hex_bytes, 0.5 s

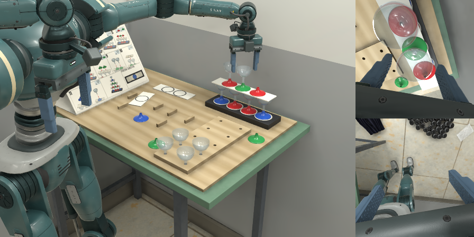R -219 391 756, 0 100 0, -37 0 -93, 110. L 240 602 1507, 0 100 0, 98 0 19, 74. Base. Camera 807, -1 48 88, 100 1 0

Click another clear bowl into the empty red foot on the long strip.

8008008008008008000005C04C86ED8008008004CA800800800
